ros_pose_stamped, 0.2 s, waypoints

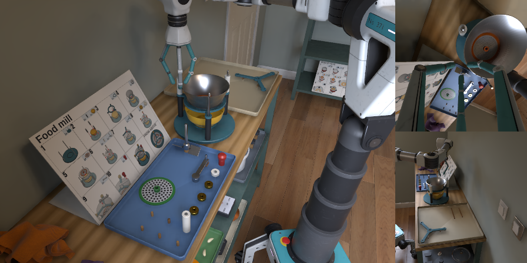R 515 -301 223, 0 0 -100, -86 51 0, 35, tips 0 -24 199, 21 12 200, -21 12 200. Base. Camera 574 624 717, -11 -79 -61, -99 13 1
pose: {position: {x: 0.5153, y: -0.3013, z: 0.2230}, orientation: {x: 0.494, y: -0.870, z: 0.000, w: 0.001}}
gripper: {position: 0.0349}
thumb: {thumb_x: 0.0000, thumb_y: -0.0240, thumb_z: 0.1992}
index: {index_x: 0.0207, index_y: 0.0119, index_z: 0.1997}
middle: {middle_x: -0.0205, middle_y: 0.0119, middle_z: 0.1995}
base: {forward: 0.0000, left: 0.0000, turn_left: 0.000}

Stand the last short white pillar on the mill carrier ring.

pose: {position: {x: 0.5195, y: -0.2279, z: 0.2082}, orientation: {x: 0.500, y: -0.866, z: -0.001, w: 0.001}}
gripper: {position: 0.0348}
thumb: {thumb_x: 0.0000, thumb_y: -0.0241, thumb_z: 0.1991}
index: {index_x: 0.0208, index_y: 0.0119, index_z: 0.1997}
middle: {middle_x: -0.0207, middle_y: 0.0119, middle_z: 0.1995}
base: {forward: 0.0000, left: -0.0001, turn_left: 0.000}
